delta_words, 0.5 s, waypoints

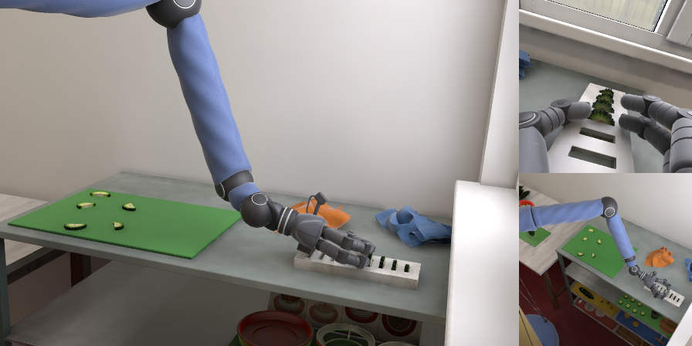R 260 469 1145, 93 24 -26, -22 -19 -96, 37, tips 0 -30 159, 15 29 160, -15 29 161. Base. Camera 515, 1 26 97, 100 -5 0

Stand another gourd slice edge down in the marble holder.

R left 55 up 35 away 20 tipaway 3 ccw 1 tipleft 13 open 11t500495500i500506500m500506500
